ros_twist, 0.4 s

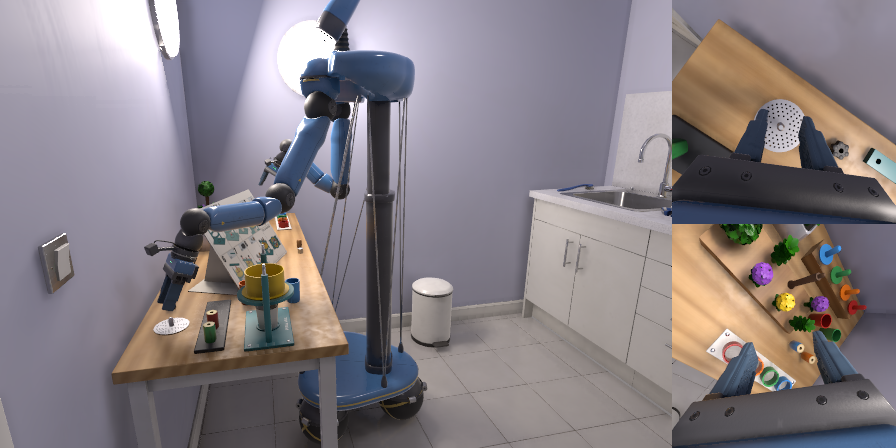R 439 -215 216, 50 0 -87, 85 -21 49, 70. L 403 767 73, 31 31 -90, 70 -71 0, 40. Base. Camera -191 1641 526, 15 -96 -25, -99 -15 -2

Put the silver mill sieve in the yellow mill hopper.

right_twist: {linear: {x: 0.000, y: 0.000, z: 0.000}, angular: {x: 0.00, y: 0.00, z: 0.00}}
right_gripper: {position: 0.070}
left_twist: {linear: {x: -0.001, y: -0.001, z: -0.020}, angular: {x: 0.00, y: 0.00, z: 0.00}}
left_gripper: {position: 0.036}
cmd_vel: {linear: {x: 0.000, y: 0.000}, angular: {z: 0.000}}
